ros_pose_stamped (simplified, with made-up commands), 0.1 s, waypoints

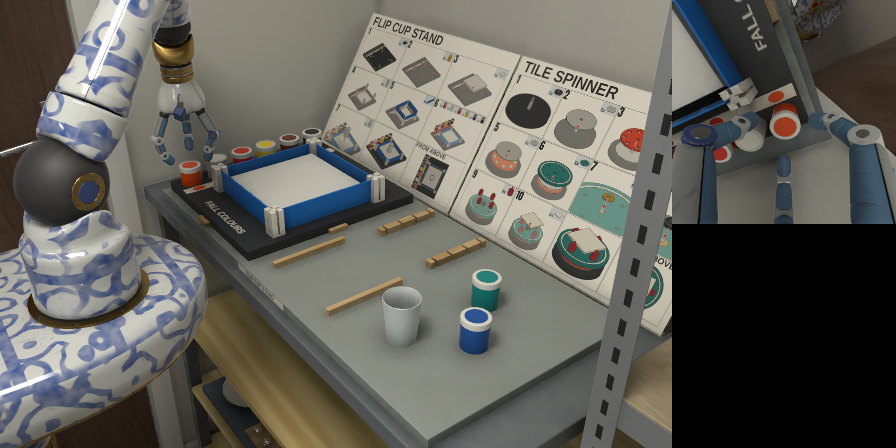R 366 370 103, 1 2 -100, -59 81 1, 64, tips 0 -40 147, 34 20 146, -35 20 147. Base. Camera -85 -847 644, 47 73 -49, 83 -56 -3
pose: {position: {x: 0.3659, y: 0.3701, z: 0.1026}, orientation: {x: -0.311, y: 0.950, z: 0.009, w: 0.009}}
gripper: {position: 0.0641}
thumb: {thumb_x: 0.0000, thumb_y: -0.0404, thumb_z: 0.1466}
index: {index_x: 0.0343, index_y: 0.0201, index_z: 0.1465}
middle: {middle_x: -0.0346, middle_y: 0.0198, middle_z: 0.1469}
base: {forward: 0.0000, left: 0.0000, turn_left: 0.000}

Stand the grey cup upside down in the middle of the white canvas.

pose: {position: {x: 0.3714, y: 0.2991, z: 0.1373}, orientation: {x: -0.311, y: 0.950, z: 0.009, w: 0.007}}
thumb: {thumb_x: 0.0000, thumb_y: -0.0408, thumb_z: 0.1466}
index: {index_x: 0.0348, index_y: 0.0204, index_z: 0.1464}
middle: {middle_x: -0.0351, middle_y: 0.0201, middle_z: 0.1469}
base: {forward: 0.0001, left: -0.0001, turn_left: 0.000}
